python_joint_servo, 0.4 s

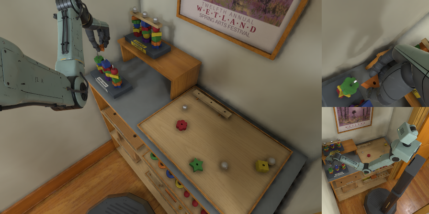R joints -31 31 89 -17 -86 24, 677 314 201, -1 -1 -100, 100 6 -1, 23, tips 20 34 149, 31 77 150, 8 77 150, -14 51 67. Torso joints 833. Base. Camera 55 -283 678, 59 25 -76, 39 -92 0
arm.servo_j([-0.545, 0.537, 1.548, -0.289, -1.507, 0.418])
arm.gripper.move(0.023)
arm.move_thumb(0.020, 0.034, 0.149)
arm.move_index(0.031, 0.077, 0.150)
arm.move_middle(0.008, 0.077, 0.150)
arm.move_ring(-0.014, 0.051, 0.067)
torso.move(0.833)
base.move(0.000, 0.000, 0.000)

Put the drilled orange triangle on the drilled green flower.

arm.servo_j([-0.551, 0.546, 1.528, -0.276, -1.487, 0.415])
arm.gripper.move(0.009)
arm.move_thumb(0.021, 0.056, 0.142)
arm.move_index(0.029, 0.065, 0.146)
arm.move_middle(0.008, 0.066, 0.145)
